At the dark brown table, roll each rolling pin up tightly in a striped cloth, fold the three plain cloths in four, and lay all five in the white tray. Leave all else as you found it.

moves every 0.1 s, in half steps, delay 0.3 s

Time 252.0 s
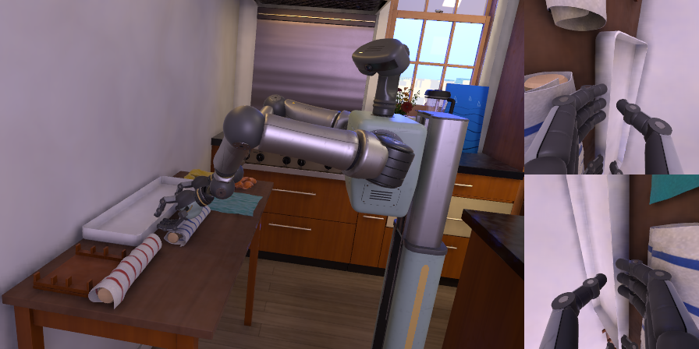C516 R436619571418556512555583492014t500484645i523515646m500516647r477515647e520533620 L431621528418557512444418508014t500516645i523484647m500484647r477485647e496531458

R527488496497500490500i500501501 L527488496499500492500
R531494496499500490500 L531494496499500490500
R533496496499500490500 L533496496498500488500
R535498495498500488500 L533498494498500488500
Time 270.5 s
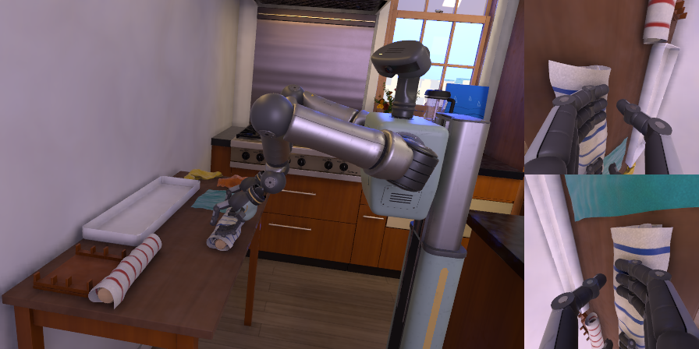C516 R482620564432573510572569490013t500483645i523514646m500514646r477514646e534522616 L476622522432573510428431510013t500517645i523487646m500486646r477486647e510524459

R484504502501500510500m500504501r500505501 L484504502503500510500
R484506502503500510500i500504502 L484504502501500510500
R484506502503500510500m500504502 L484506502501500510500i500495502m500497501
R484506502501500510500 L484504502503500510500
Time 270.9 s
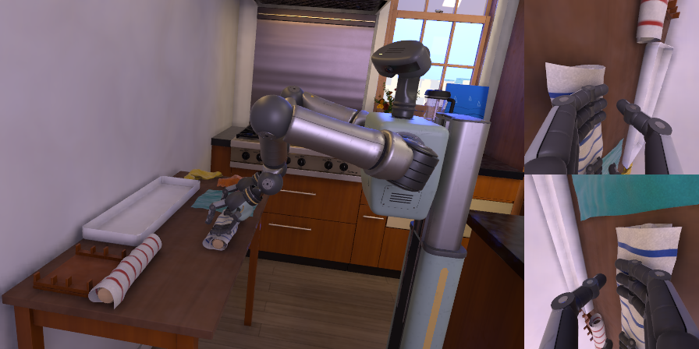C516 R478619565428569510568573490013t500483645i523514646m500514646r477514646e534524616 L472621523428569510432427510013t500517645i523486646m500486647r477485647e510525459

R484506502501500510500 L486504502503500510500
R485506504501500508500r500505502 L486504502501500508500e497508510
R486506502501500506500i500503500m500503500 L486504502501500506500r500498500e499502508
R486506502501500504500 L486504502
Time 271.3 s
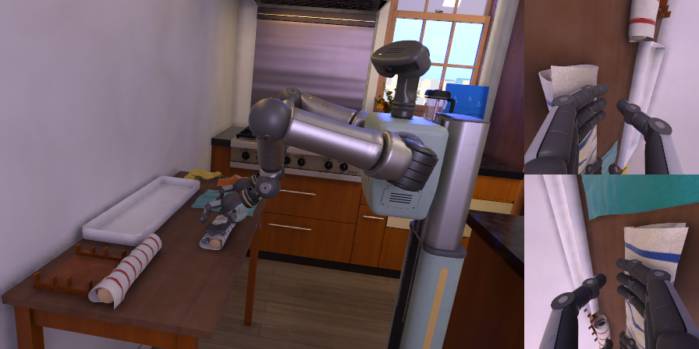C516 R474619566423563511562578491014t500483645i523515647m500515647r477514646e533525615 L468621523423563511438422509014t500517645i523485647m500485647r477485647e509527460

R486506502r500504501 L486504502i500496500m500498500
R486506502500500502500 L486504502500500502500
R486506502i500502500m500502500r500503500 L486504502i500497500r500499500
R486506502501500504500 L486504502502500502500
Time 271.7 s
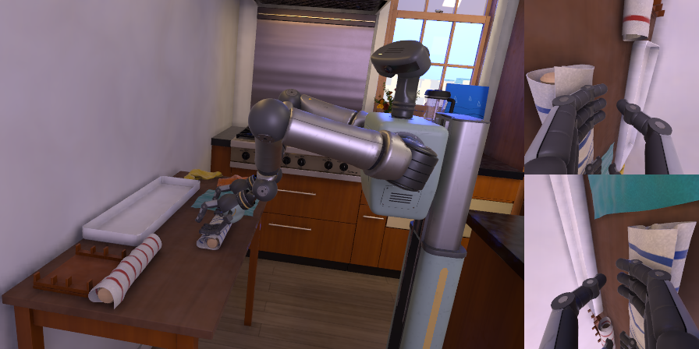C516 R470620566421560511560580491015t500483645i523516647m500516647r477516648e533526615 L464621524421560511440420509015t500517645i523484647m500484647r477484647e509527460

R486506502e499520508 L486504500i500498500m500499500
R486506502i500501500m500501500e500526514 L486504500502500502500
R486506502r500502500e501518510 L484504502499500504500i500499500
R486506502 L484504502r500500499
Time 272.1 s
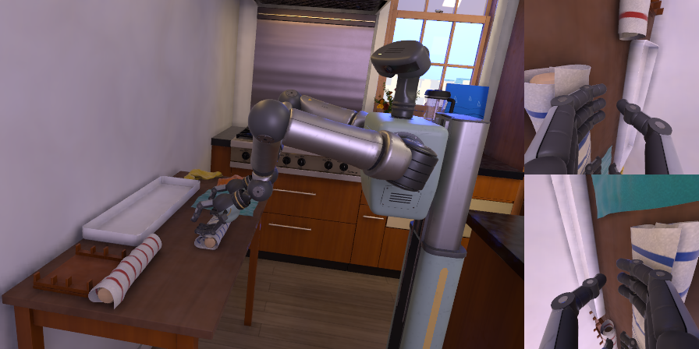C516 R466620567420559512558581492016t500483645i523516647m500516647r477516647e533528616 L460622525420559512441420508015t500517645i523483647m500484647r477484647e509527460

R490506503 L490504501m500500499r500501500
Rm500500499 L496504499
Ri500500501m500500499r500501500 Li500499500
R502504500i500499500 Li500500501m500500501
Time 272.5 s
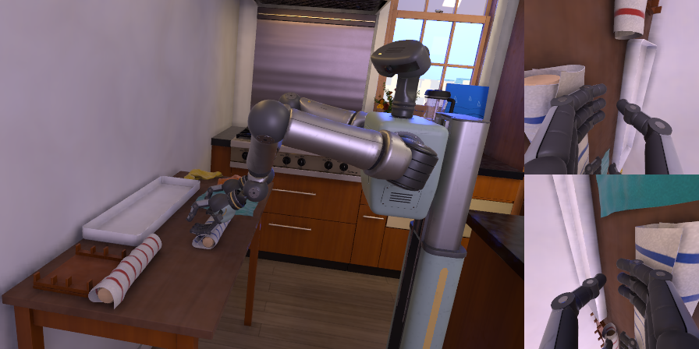C516 R463620567420559512558581491016t500483645i523516647m500516647r477516647e533530618 L457622525420559511442419509015t500517645i523484647m500484647r477484646e509527460

Rm500500501 Lm500499501
hold
hold
R502494500500500500500r500501500 L502492500500500498500
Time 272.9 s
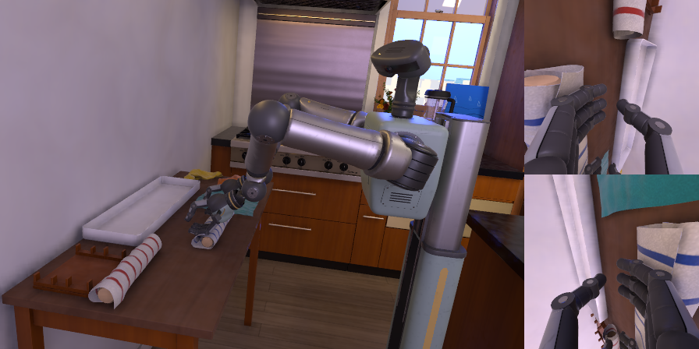C516 R463620567420559512558581491014t500483645i523516647m500515646r477516647e533530618 L456622525420559511442419509014t500517645i523484647m500485646r477485647e509527460

R500480500501500496500 L500478500499500494500i500500499
R502470498500500488500 L504470501499500490500
R512472498496500481500r500499500 L516472498498500484500i500501499
R525478495497500477500 L525480497497500477500m500501500
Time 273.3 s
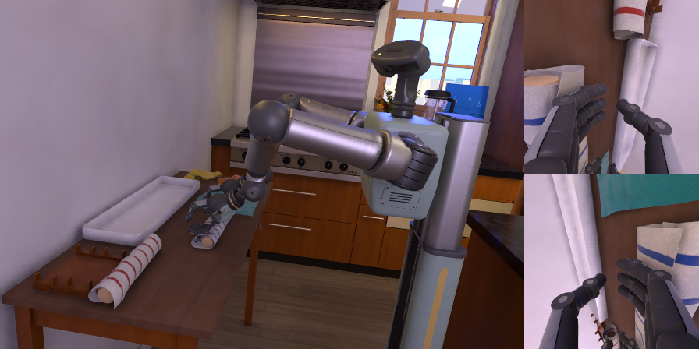C516 R462619567421560512559580491015t500483645i523515647m500515647r477516647e534529618 L456621525421560511440420509014t500517645i523484647m500485647r477485647e510526459

R533490496497500475500 L531490496495500475500
R533498496497500475500 L531498494497500475500
R531504494497500475500 L533506494497500475500
R527510494497500479500 L529510496497500477500
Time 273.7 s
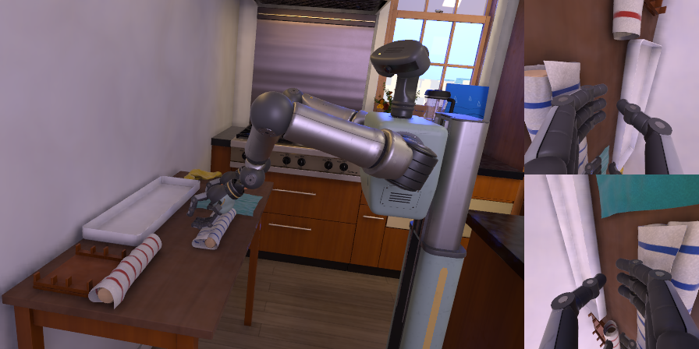C516 R466615567430571510570570490015t500483645i523515647m500515647r477516647e536524620 L460617525430571510430430510014t500517645i523485646m500485647r477485647e511521456

R521514497496500483500 L521514497498500484500
R514516500498500488500 L512516500498500488500e498506502
R506516499499500492500 L506516501e497506508
R502514498 L502512500499500496500e497506506
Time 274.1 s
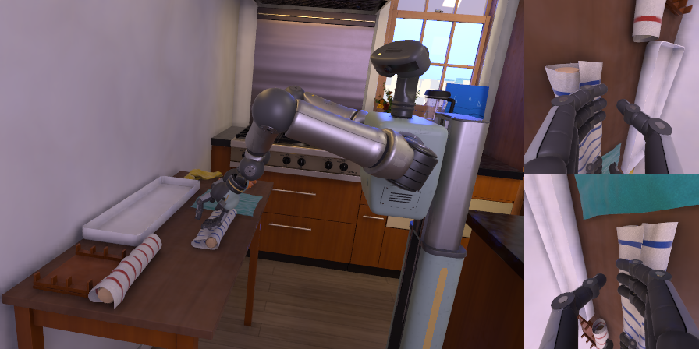C516 R472617566443582508581558489015t500483645i523515647m500515647r477515647e536523621 L466619523443582508419443512013t500517645i523485646m500485647r477485647e512521454

R500508500501500496500 L500508498501500496500
R494504501499500492500 L494504499499500494500
R488502500497500490500 L486504500497500490500
R481502504498500488500 L481504504498500486500
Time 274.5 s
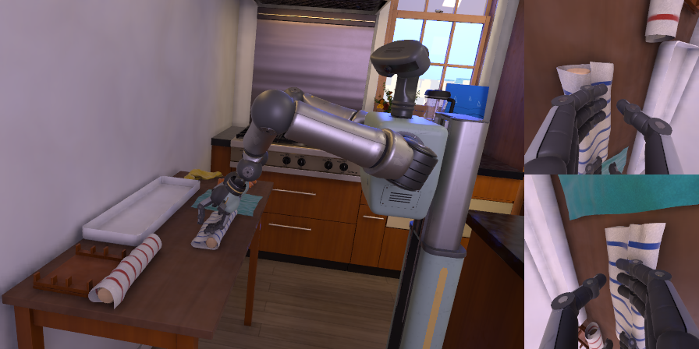C516 R473620566448585507584553488015t500483645i523515647m500515647r477515647e536525621 L467622524448585507416447512013t500517645i523485646m500485647r477485647e511521455

R479504503498500484500 L479504505498500484500
R478504501498500482500 L479504503498500482500
R477506503497500479500e487504474 L478506501497500477500
R477506503497500477500 L478508501497500477500
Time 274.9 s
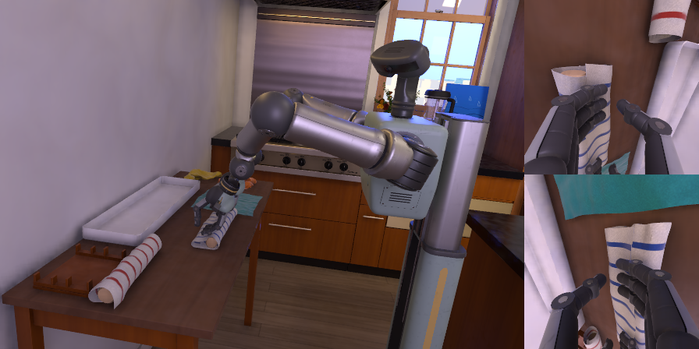C516 R470621566456590506589545487015t500483645i523515647m500515647r477515647e535526619 L464623524456589506411455513013t500517645i523485646m500485647r477485647e511523457

R479506503497500477500 L479508503497500477500
R481508504497500479500 L480510501497500479500
R479508503496500481500 L482510502496500481500
R481508504498500486500 L482508502498500484500
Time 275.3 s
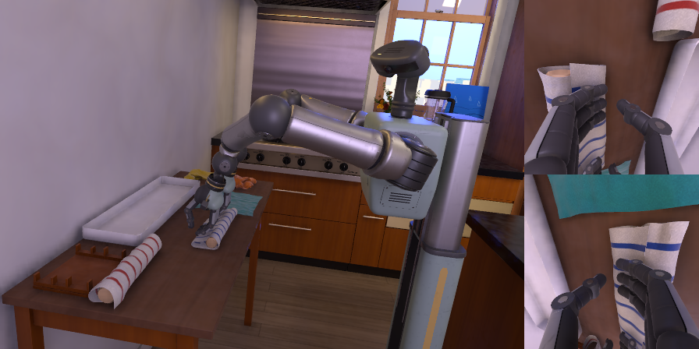C516 R465623567471596504595529487015t500483645i523515647m500515647r477515647e532527613 L459625525471596504405471514013t500517645i523485646m500485647r477485647e510525462

R482508502499500490500 L481508504500500488500
R482506502 L481508504
R482504502501500504500 L482504502499500504500
R488502502501500506500 L488502500501500508500
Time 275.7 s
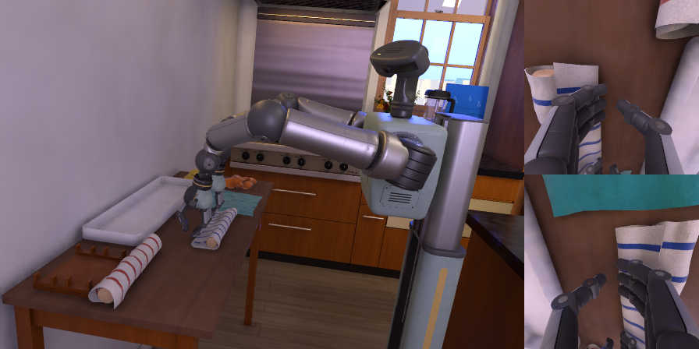C516 R461626568484599502598516486015t500483645i523515647m500515647r477515647e529530606 L454627525485599502402484514013t500517645i523485646m500485647r477485647e509529470

R496500501
hold
hold
R504498501500500502500 L502496500500500502500
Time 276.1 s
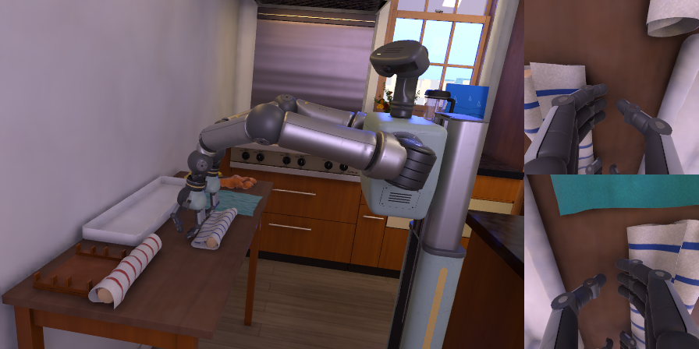C516 R457627568483599503598517486015t500483645i523515647m500515647r477515647e528531604 L451629526483599503403483514013t500517645i523485646m500485647r477485647e509530471

R506490501502500512500 L504488499500500512500
R508480499503500523500 L508478499503500523500
R517472496504500529500 L516470498504500529500
R521470497504500531500 L521470497504500531500
